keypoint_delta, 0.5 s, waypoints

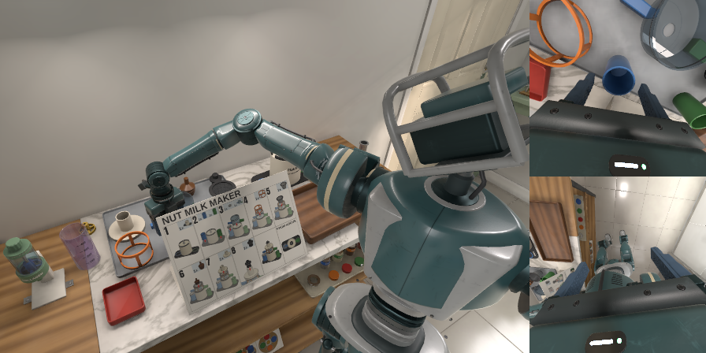R 635 315 591, 0 100 0, 75 0 -66, 110. L -309 770 728, 0 100 0, 70 -1 71, 78. Base. Camera 1734, 0 62 79, 100 0 0

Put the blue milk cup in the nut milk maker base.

R500500500 L500520500 B500500500
